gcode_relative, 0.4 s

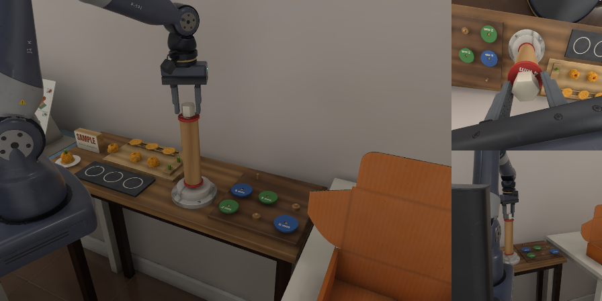R 460 -62 278, 0 0 -100, -72 70 0, 44. Camera -52 -792 648, 58 65 -49, 74 -67 -2

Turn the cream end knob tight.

G91 G1 X-0.1 Y-0.2 Z0.0 A-0.1 B0.0 C46.4 S44.2
